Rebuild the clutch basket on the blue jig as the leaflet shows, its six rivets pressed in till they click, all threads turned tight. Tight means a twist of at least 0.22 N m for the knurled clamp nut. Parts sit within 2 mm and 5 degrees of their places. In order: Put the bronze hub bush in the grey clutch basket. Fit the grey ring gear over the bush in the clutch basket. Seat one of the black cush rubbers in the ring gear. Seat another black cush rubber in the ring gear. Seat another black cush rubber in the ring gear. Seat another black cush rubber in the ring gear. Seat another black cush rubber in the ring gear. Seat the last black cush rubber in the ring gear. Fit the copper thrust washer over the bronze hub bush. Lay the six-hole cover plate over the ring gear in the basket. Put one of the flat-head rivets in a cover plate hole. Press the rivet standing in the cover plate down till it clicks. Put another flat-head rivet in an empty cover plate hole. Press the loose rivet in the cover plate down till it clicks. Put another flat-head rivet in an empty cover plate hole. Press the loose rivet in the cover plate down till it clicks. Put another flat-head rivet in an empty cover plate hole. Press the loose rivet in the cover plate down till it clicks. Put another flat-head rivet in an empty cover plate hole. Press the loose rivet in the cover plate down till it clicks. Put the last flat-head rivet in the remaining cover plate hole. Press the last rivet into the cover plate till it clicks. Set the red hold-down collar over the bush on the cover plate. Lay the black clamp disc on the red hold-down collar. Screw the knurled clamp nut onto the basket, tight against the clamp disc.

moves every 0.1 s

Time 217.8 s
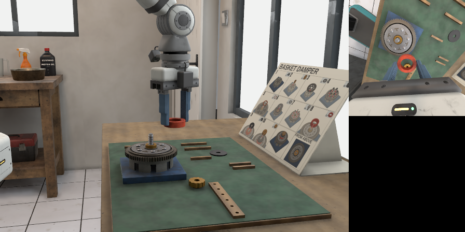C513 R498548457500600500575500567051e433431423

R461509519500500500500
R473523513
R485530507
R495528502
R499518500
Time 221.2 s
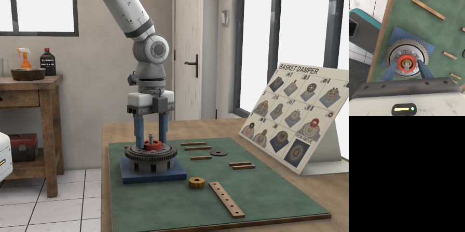C513 R485563463500600500574500567060e435434430

R503475502
R507469507500500500506
R519476516
R531489525
R538503531
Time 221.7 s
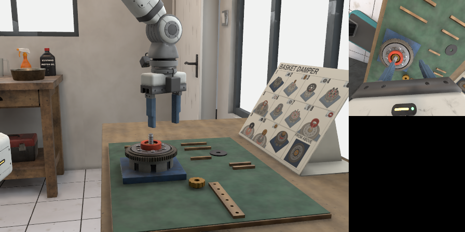C513 R495553471500600500574500567066e434434430

R540511532
R539515532
R539517532
R539518532
R539518532
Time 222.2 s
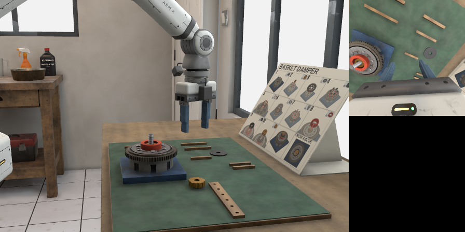C513 R516561488499600500574500567066e448453442

R538518531
R536520529
R531523525
R524525519
R513522510
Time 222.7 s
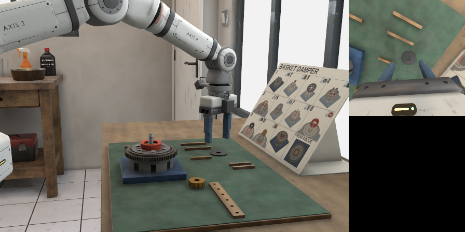C513 R531572501499600500574501567066e459480451

R504516503
R500508500
hold
hold
R500499500
hold
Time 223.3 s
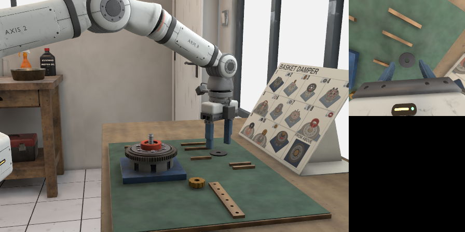C513 R532576501500600500574500567066e460484452

hold
R500506500
R500512500
R500515500
R500513500
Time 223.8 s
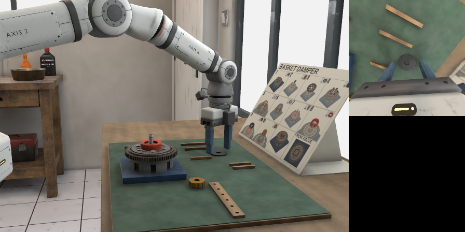C513 R532581501500600500574500567066e461486452

R500508500
hold
hold
R500500500499500500460
R500500500499500500460
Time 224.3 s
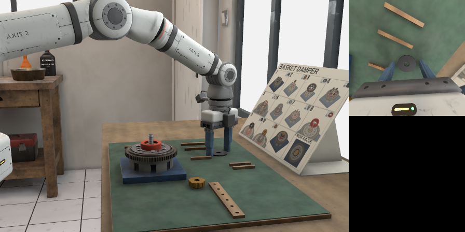C513 R532582501500600500574500567066e461488452

R500500500500500500460
R499500500500500500460
R499500500500500500460
R500500500500500500490
R500500500500500500490
R500500500500500500490
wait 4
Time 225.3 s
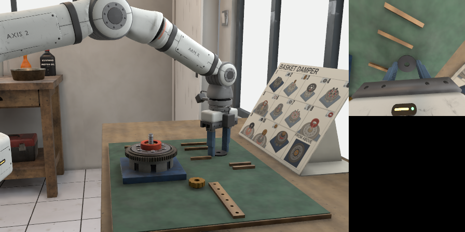C513 R532582501500600500575500567050e461488452

R500494500
R499486499
R491475493
R481469485
R471469477
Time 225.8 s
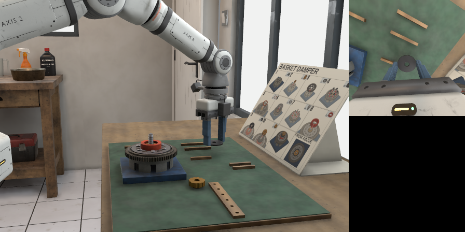C513 R527572497501600500575499567050e458476450

R465473472
R461476469
R459477467
R458479466
R459479467
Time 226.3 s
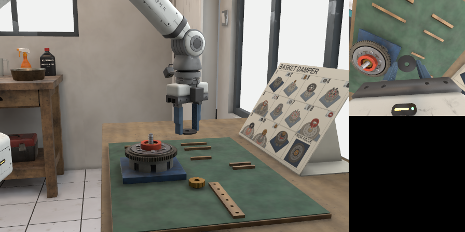C513 R508561482501600500575499567050e445448440

R459480467
R459482468
R461488469
R466494473
R477503482
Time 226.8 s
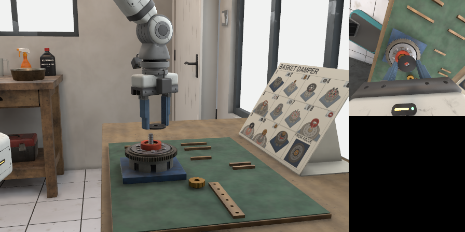C513 R486553464501600500575500567050e431431428

R489509491
R498508498
R500503500
hold
hold
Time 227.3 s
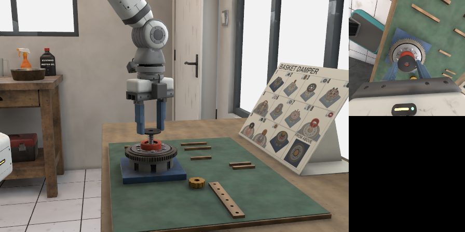C513 R485556463500600500575500567050e431431428

hold
R500503500
R500507500
R500512500
R500513500
R500512500
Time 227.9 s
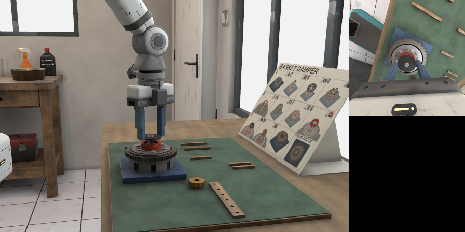C513 R485560463500600500575500567050e433433429

R500509500
R500505500
hold
hold
R500501500500500500510
hold
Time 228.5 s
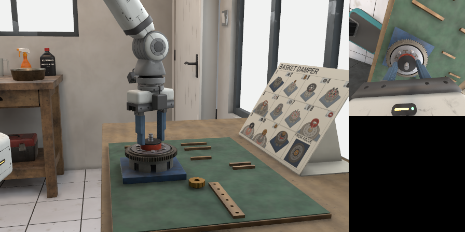C513 R485563463500600500575500567050e434434430

hold
hold
hold
hold
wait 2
R500494500
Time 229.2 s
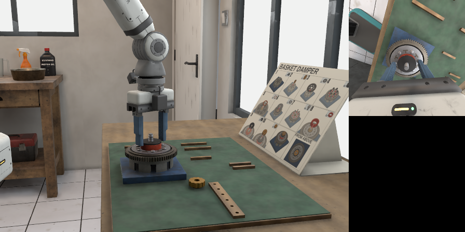C513 R485563463500600500575500567060e434434430

R502488498500500500491
R511487490
R523491480500499500500
R533501472500497500500
R537510468500496500500
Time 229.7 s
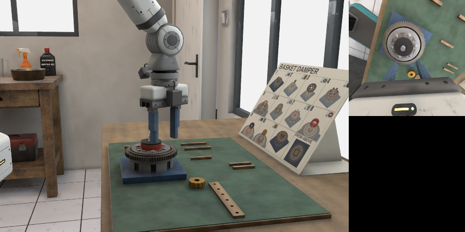C513 R496560454500600500573500569051e437434426

R539515468500495500500
R538517469500495500500
R532520472500496500500
R525522478500497499500
R514520488
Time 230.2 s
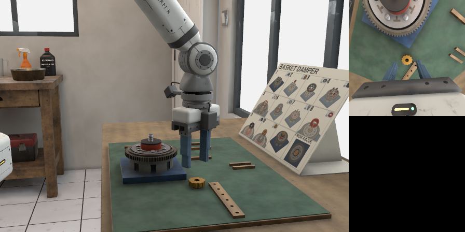C513 R512570440500600500567500574051e451443420

R504515496
R500508500
hold
hold
hold
hold
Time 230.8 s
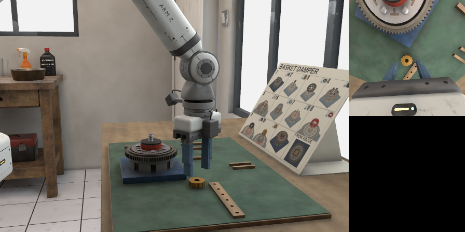C513 R513573440500600500567500574051e453446420

R500503500
R500508500
R500514500
R500517500
R500515499
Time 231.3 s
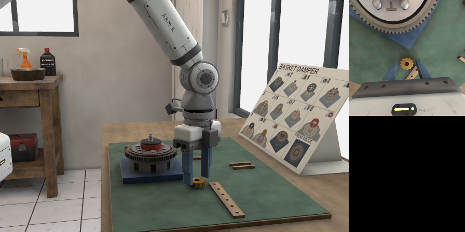C513 R513579440500600500567500574051e455449421

R500510499
R500505500
hold
hold
R499499500500500500460
R499499500500500500460
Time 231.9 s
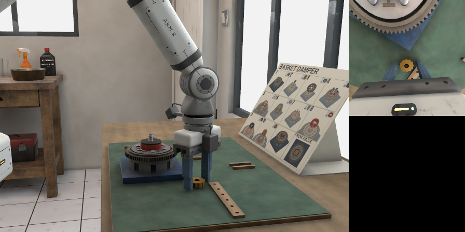C513 R513581440500600500567500574051e457451422

R500500500500500500460
R500500500500500500460
R500500499500500500460
hold
hold
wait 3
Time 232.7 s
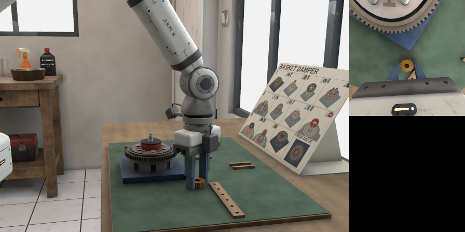C513 R513581440500600500567500574036e457451421

R500494500
R499488501
R495477504
R490469508
R483464514
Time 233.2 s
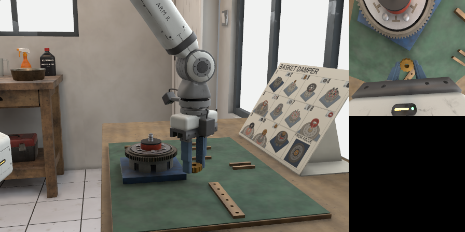C513 R511572442501600500567500574036e452445421

R477465520
R472468524
R469471527
R467473528
R467476528
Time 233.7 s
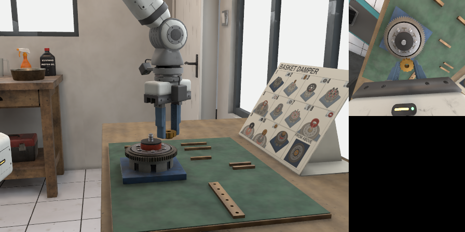C513 R494555455501600500567500574036e436433424

R469485526
R474495522
R484505514
R494509505
R499507500
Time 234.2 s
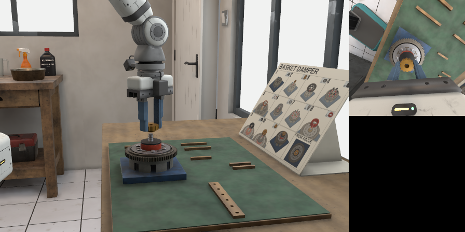C513 R485554463500600500567500574036e430430427

hold
hold
hold
hold
R500504500
R500508500
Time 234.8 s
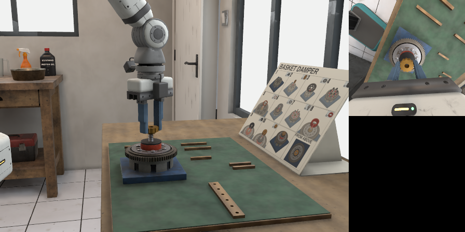C513 R485556463500600500567500574036e430431428

R500510500
R500509500
R500506500
hold
hold
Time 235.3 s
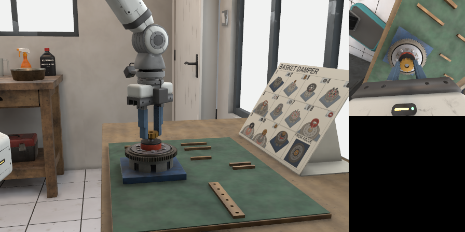C513 R485559463500600500567500574036e432432429

R501502500500522500500
R501502500500544500500
R501502500500553500500
R501502500500554500500
R501502500499555500500
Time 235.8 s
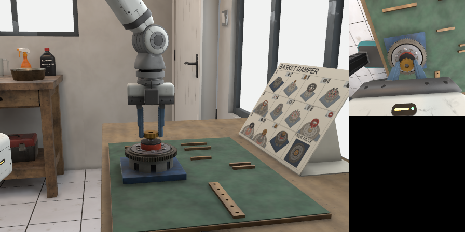C513 R485559463500600500600500504036e432432429

R501502500499555500500
R501501500500554500500
R501501500500554500500
R501501500500554500500
R501501500500555500500
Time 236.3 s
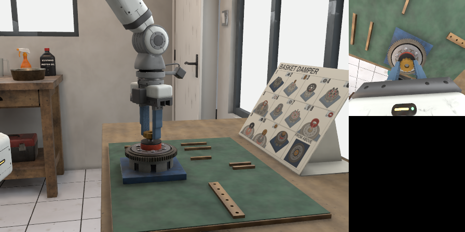C513 R485559463500600500567500425036e432432429

R501501500499555500500
R501501500499554500500
R501501500500554500500
R501501500500555499500
R501501500499555500500
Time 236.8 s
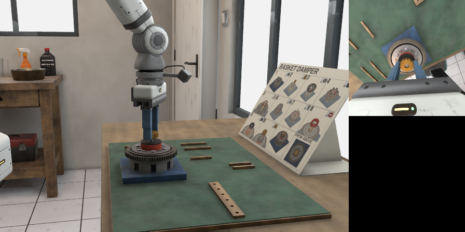C513 R485559463500600500465500406036e432432429

R501501500499554500500
R501501500499554500500
R501501500499554500500
R501501500499554500500
R501501500499554500500
